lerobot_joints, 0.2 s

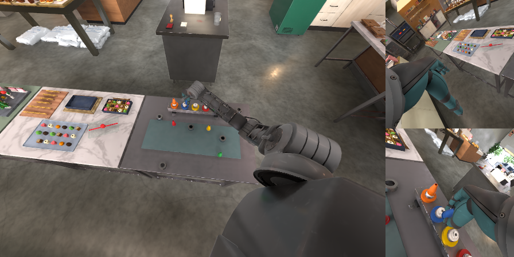R joints 3 33 11 91 16 -66 26, 525 -544 117, 0 0 -100, 84 -54 0, 17, tips 15 29 124, 24 61 126, 6 61 126, -10 43 56. L joints 50 50 -26 114 51 -98 35, 553 292 438, 0 0 -100, -100 0 0, 96, tips 15 12 123, 21 -106 124, 4 -106 125, -13 -107 122. Torso joints 497. Base. Head -60 62. Camera 193 -56 818, 24 -41 -88, -86 -50 0
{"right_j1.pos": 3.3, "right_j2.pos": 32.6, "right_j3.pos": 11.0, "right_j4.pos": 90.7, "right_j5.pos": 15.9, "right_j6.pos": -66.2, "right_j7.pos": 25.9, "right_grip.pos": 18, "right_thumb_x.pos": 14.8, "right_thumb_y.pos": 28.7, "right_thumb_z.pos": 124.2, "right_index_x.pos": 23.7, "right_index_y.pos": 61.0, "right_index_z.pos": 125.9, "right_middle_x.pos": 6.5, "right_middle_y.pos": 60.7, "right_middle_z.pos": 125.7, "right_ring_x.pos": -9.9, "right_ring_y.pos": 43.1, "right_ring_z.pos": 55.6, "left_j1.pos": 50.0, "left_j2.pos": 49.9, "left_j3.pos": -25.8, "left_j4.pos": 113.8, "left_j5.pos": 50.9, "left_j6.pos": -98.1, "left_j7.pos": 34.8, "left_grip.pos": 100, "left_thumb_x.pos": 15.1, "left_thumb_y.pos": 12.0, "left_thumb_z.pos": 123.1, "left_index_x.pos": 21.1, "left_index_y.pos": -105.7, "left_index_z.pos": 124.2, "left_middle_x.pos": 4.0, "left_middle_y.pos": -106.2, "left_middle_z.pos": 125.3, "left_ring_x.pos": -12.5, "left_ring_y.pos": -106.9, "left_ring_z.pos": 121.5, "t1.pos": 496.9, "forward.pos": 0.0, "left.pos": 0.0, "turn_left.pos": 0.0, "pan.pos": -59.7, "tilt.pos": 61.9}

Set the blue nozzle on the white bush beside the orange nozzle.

{"right_j1.pos": 6.9, "right_j2.pos": 32.0, "right_j3.pos": 9.0, "right_j4.pos": 86.5, "right_j5.pos": 14.9, "right_j6.pos": -64.7, "right_j7.pos": 25.6, "right_grip.pos": 3, "right_thumb_x.pos": 15.8, "right_thumb_y.pos": 40.5, "right_thumb_z.pos": 121.5, "right_index_x.pos": 22.6, "right_index_y.pos": 55.1, "right_index_z.pos": 124.3, "right_middle_x.pos": 5.6, "right_middle_y.pos": 53.7, "right_middle_z.pos": 122.7, "right_ring_x.pos": -9.9, "right_ring_y.pos": 42.5, "right_ring_z.pos": 56.0, "left_j1.pos": 49.9, "left_j2.pos": 49.9, "left_j3.pos": -25.7, "left_j4.pos": 113.8, "left_j5.pos": 50.9, "left_j6.pos": -98.1, "left_j7.pos": 34.8, "left_grip.pos": 100, "left_thumb_x.pos": 15.1, "left_thumb_y.pos": 12.0, "left_thumb_z.pos": 123.1, "left_index_x.pos": 21.1, "left_index_y.pos": -105.7, "left_index_z.pos": 124.2, "left_middle_x.pos": 4.0, "left_middle_y.pos": -106.2, "left_middle_z.pos": 125.3, "left_ring_x.pos": -12.5, "left_ring_y.pos": -106.9, "left_ring_z.pos": 121.5, "t1.pos": 496.9, "forward.pos": 0.1, "left.pos": -0.1, "turn_left.pos": 0.0, "pan.pos": -59.7, "tilt.pos": 61.9}
